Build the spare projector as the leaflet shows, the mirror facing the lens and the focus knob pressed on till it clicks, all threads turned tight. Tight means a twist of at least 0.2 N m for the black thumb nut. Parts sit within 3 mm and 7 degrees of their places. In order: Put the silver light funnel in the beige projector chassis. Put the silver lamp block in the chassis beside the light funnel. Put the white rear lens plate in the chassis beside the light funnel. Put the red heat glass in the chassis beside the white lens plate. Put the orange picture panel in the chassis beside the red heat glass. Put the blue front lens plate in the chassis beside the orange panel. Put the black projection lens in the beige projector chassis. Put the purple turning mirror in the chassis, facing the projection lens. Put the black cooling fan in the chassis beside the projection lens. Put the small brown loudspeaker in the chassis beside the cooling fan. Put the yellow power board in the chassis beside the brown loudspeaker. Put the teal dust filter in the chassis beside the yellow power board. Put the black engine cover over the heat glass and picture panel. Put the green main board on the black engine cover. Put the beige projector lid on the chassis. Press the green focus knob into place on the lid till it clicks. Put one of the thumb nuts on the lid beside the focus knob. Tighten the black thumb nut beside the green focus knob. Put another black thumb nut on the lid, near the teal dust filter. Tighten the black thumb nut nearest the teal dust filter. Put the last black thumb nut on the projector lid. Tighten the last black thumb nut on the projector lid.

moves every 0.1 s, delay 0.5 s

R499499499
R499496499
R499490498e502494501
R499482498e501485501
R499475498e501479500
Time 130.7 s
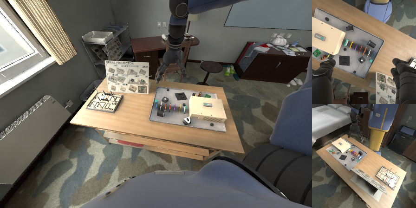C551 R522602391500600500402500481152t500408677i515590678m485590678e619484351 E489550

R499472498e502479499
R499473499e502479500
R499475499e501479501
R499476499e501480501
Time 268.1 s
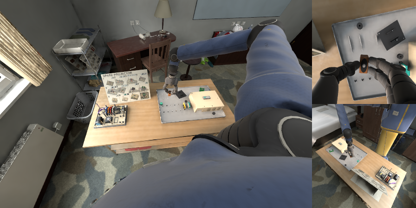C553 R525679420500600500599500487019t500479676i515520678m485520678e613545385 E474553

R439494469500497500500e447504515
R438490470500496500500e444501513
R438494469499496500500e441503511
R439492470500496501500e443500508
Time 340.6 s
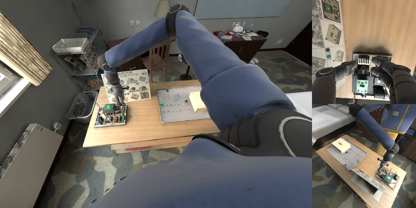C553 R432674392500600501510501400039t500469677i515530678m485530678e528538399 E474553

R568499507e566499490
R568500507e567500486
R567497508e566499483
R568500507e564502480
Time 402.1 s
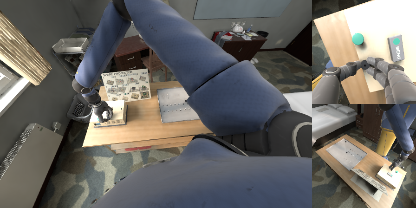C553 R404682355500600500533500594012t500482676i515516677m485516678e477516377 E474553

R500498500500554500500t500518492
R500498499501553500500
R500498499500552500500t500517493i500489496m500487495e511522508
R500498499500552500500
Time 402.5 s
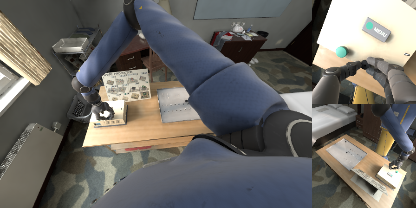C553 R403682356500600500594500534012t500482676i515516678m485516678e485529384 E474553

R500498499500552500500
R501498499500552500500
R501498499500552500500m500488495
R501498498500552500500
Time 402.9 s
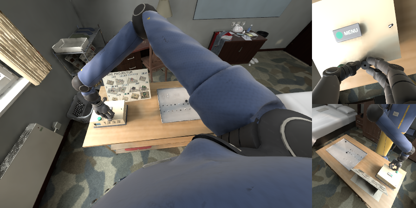C553 R403682356500600500595500468012t500482676i515516678m485516678e489536387 E474553

R501498498500552499500t500516493e505516502
R500498498500551499500
R500498498500551500500
R500498498500552500500
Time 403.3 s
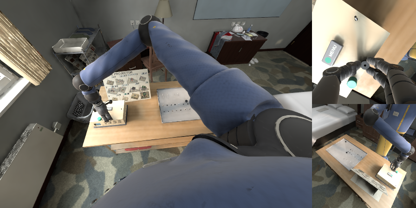C553 R403682357499600500548500412012t500482676i515516678m485516678e494546390 E474553

R500498497500552500500e505518501
R500498497500552500500
R499498497500552500500
R499498497500552500500
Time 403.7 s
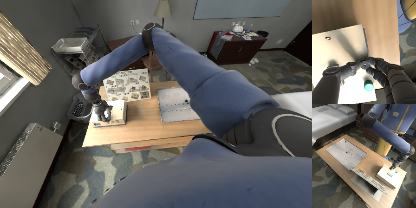C553 R404681357500600500476500403012t500482676i515516678m485516678e496552391 E474553

R499498497500551500500e505517500
R499498497500550500500
R499498498500550500500
R498497498500550500500e503513499
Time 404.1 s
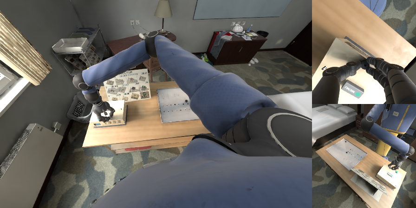C553 R404682356500600500411500454012t500482676i515516678m485516678e500563392 E474553

R498497498500545500500
R499498498500528500500
hold
Rt500515494i500491496m500490496
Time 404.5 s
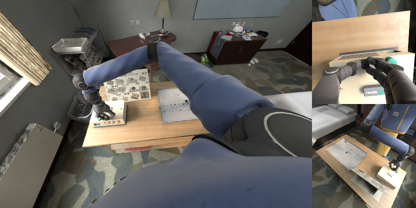C553 R404682356500600500401500516012t500482676i515516678m485516678e501568392 E474553

R499497499t500513495i500492496m500491496
Rt500514494i500491496m500490496
Rt500512495i500492497m500491497
Rt500506498i500496499m500496499
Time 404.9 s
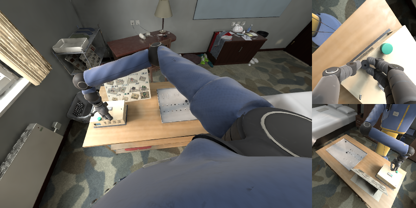C553 R404682355500600499422500563012t500482676i515516678m485516678e502574392 E474553

Rt500499500i500500501m500501500
Rt500498500i500502500m500502500
R499498499t500498500i500503500m500503500
Rt500497499i500504499m500504499
Rt500495500i500506500m500506500
Rt500495499
Rt500497500
hold
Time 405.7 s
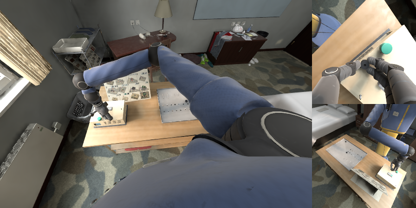C553 R404682356500600499422500562016t500479677i515518678m485518678e502573392 E474553

hold
R500498498501493500500e497487501
R500496499501482500500e496478502
R500494500500468500500e498481502
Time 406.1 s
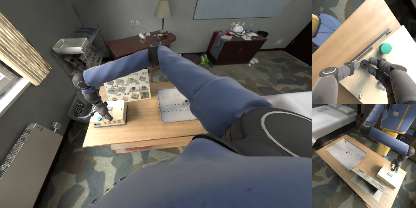C553 R404682356500600499422500563027t500474676i515524678m485524678e502573392 E474553

R500496499500458500500
R500498500500452500500
R500499499500450500500
R500499500500450500500e496484500
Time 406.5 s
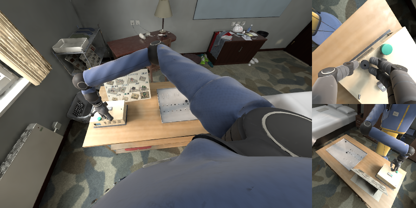C553 R404682355500600500418500557028t500474676i515524678m485524678e502571392 E474553

R499498500500449500500
R499499500500449499500
R499499500500448500500
R499499499500448500500e493482498
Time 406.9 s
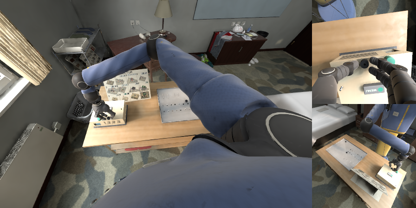C553 R404681356500600500400500500028t500474676i515524678m485524678e500564392 E474553

R499498499501448500500
R498498499501448500500
R499499498500448500500e493480497
R499499499500448500500
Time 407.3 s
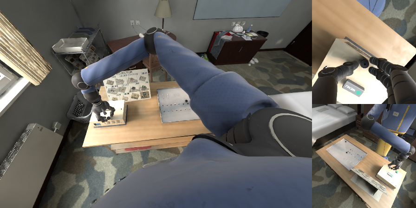C553 R404680357500600500426500433028t500474676i515524678m485524678e498557392 E474553

R498498499500448500500
R499499498500448500500e490481494
R499498499500448500500
R499498498500448500500
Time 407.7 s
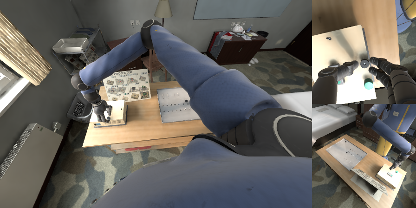C553 R404681357500600500492500400028t500474676i515524678m485524678e495550391 E474553

R499498498500448500500e489479492
R499499497500448500500
R499499498500447500500
R500499497500446500500
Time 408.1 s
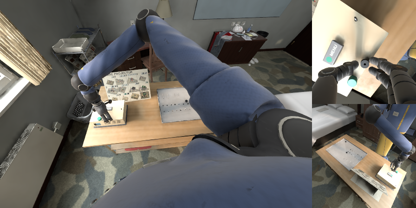C553 R403681356500600500570500428028t500474676i515524678m485524678e490538388 E474553

R501499497500446500500e487479489
R500498498500446500500
R500498498500445500500e485477486
R500499498500445500500
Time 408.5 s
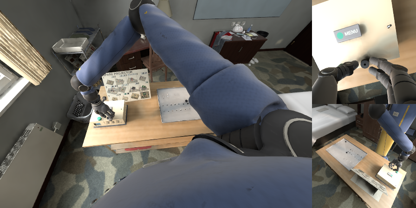C553 R403680356500600500599500486028t500474676i515524678m485524678e487531386 E474553

R500499498500446500500
R501499498500446500500e484480483
R501499499500449500500e487484486
R501501499500458500500e497500498
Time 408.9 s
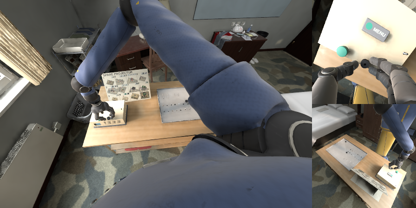C553 R403681356500600500573500568028t500474677i515524678m485524678e479519379 E474553

R500502499500470500500e507513509
R500502499500484500500
R500500500500495500500
hold
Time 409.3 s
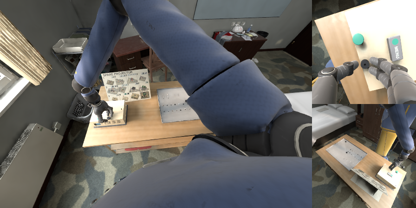C553 R404681356500600500514500599028t500474676i515524678m485524678e474512374 E474553

hold
hold
Rt500501500i500498500m500498500
Rt500510500i500495500m500495500
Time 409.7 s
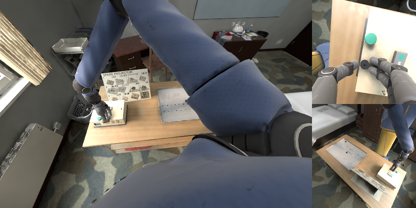C553 R404682356500600500477500597028t500474676i515524678m485524678e475513374 E474553

R500500498
Rt500505500i500495500m500495500
Rt500499500i500495500m500495500
Ri500495500m500499500
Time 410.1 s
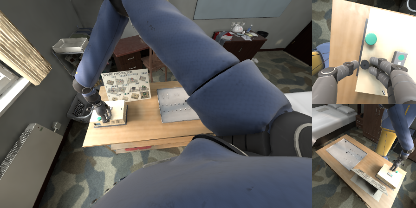C553 R404681356500600500478500597028t500474676i515524678m485524678e475513374 E474553

Rt500508497i500496498m500495498
Rt500518493i500491496m500490495
Rt500525489i500486493m500484493
R499498499500516500500i500485493m500484493
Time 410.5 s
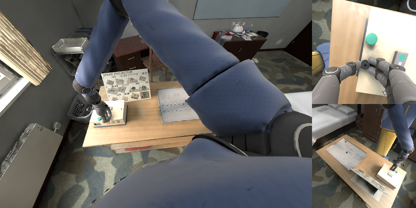C553 R404682355500600500478500597017t500480677i515520678m485520679e475513374 E474553

R499498499500538500500i500485494m500484494
R499498500500551500500t500522489i500484493m500483493
R499498500500553500500
R499498500500553500500m500484494
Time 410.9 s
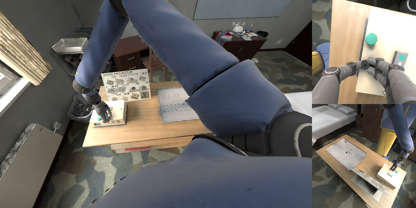C553 R404682355500600500478500598013t500482676i515517678m485518678e475513374 E474553

R499498500500553500500
R500498500500553500500e512523511
R500498499500553500500
R500498499500553500500
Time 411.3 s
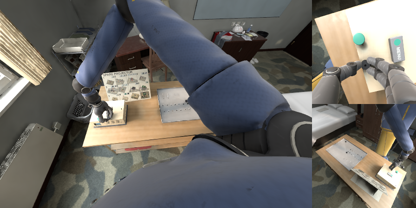C553 R404682355500600500531501595011t500483676i515517677m485517677e479519379 E474553

R501498499500553500500
R501498499500553499500e509523507
R501498499500553499500
R501498498500553500500
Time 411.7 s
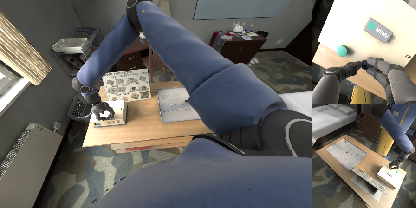C553 R403682356499600500588501547011t500483676i515517677m485517677e485529384 E474553

R501498498500553500500e510522506
R501498498500553500500
R501498497500552499500
R501497497500553499500
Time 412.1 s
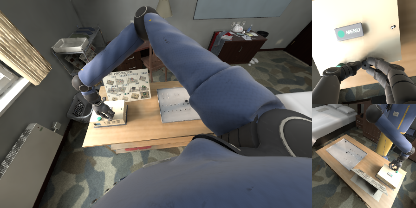C553 R403682356500600499593500464011t500483676i515517677m485517677e491540388 E474553

R501498497500553500500e508520503
R501498497500552500500
R500497496500548500500
R499497496500532500500
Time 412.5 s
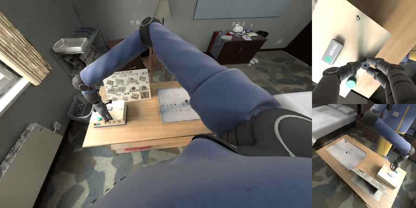C553 R403682357499600500551500414011t500483676i515516677m485517677e494547390 E474553

R499498497500514500500i500487494m500483493
hold
R498497497
R498497497500501500500e497496499
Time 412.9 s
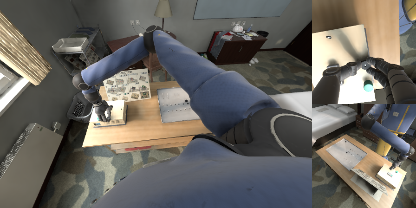C553 R404682357500600500479500402011t500483676i515515677m485517678e498555392 E474553

R498497497500513500500e493485498
R499497497500526500500e496489499
R499497496500534500500
R499497497500535500500e500505500
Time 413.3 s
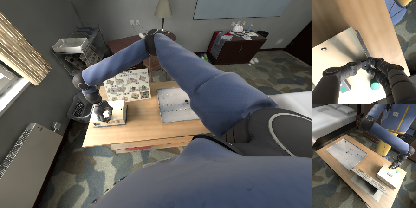C553 R404682357500600500459500409011t500483676i515515677m485518678e499559392 E474553

R498497497500524500500e498498499
hold
hold
hold
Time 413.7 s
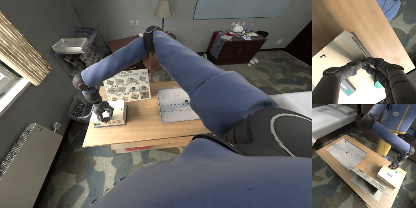C553 R404682357500600500434500425011t500483676i515515676m485518678e498556392 E474553

R498497498500517500500
R498497497500531500500e497495499
R498497497500525501500e495488500
R497498498500511501500i500489496m500480492
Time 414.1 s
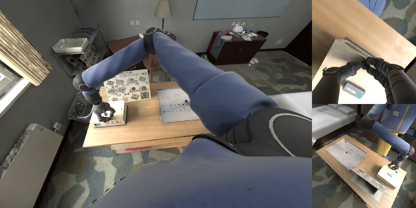C553 R405683356500600500420500440011t500483676i515515676m485518678e497557392 E474553

hold
hold
R497498499500517500500
R497498499500530500500
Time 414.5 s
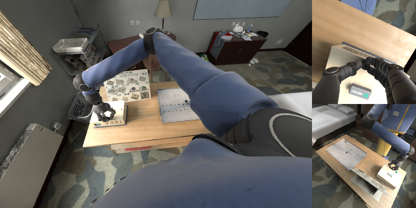C553 R405683356500600500407500463011t500483676i515514676m485520678e497557392 E474553

R497498500500525500500i500493497m500478491
Rt500522490i500496498m500477491
Ri500498498
hold
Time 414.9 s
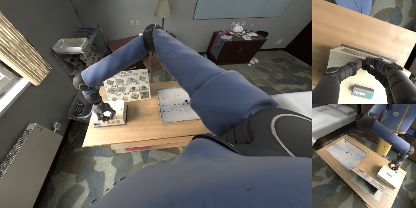C553 R405682356500600500403500474010t500483676i515511676m485521678e497555392 E474553

Rt500516493i500499499m500483494
Rt500505498i500499500m500494498
Rt500499500i500501500m500501500
Rt500498500i500502500m500502500
